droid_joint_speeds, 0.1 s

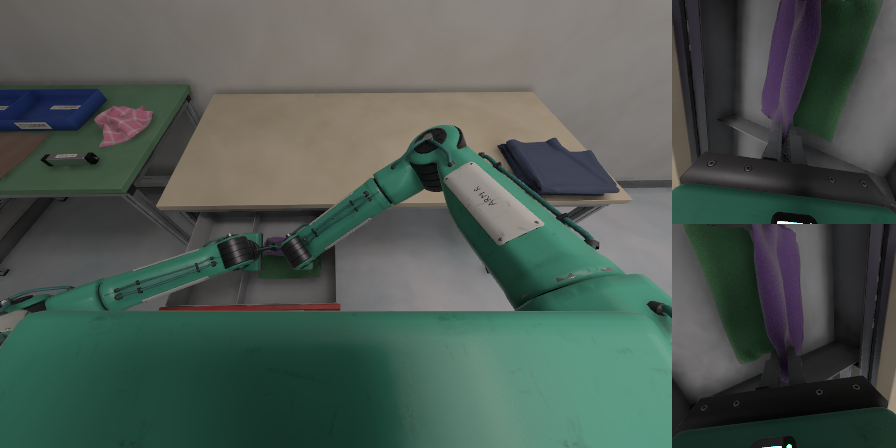R joints 80 -5 -127 98 46 -69 33, 459 96 734, 44 0 -90, 90 1 44, 11. L joints 24 54 -64 121 19 -70 -21, 458 251 732, 45 0 -89, -89 -1 -45, 7. Torso joints 652. Base. Head 0 57. Camera 124 2 1429, 54 0 -84, 0 -100 0

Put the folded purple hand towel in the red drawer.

[-0.16, -0.04, -0.06, -0.03, -0.07, -0.01, 0.06, 0.95, -0.12, -0.01, -0.06, -0.04, -0.04, 0.05, 0.04, 0.96, 0.000, 0.000, 0.000, 0.00, 0.00, 0.00]
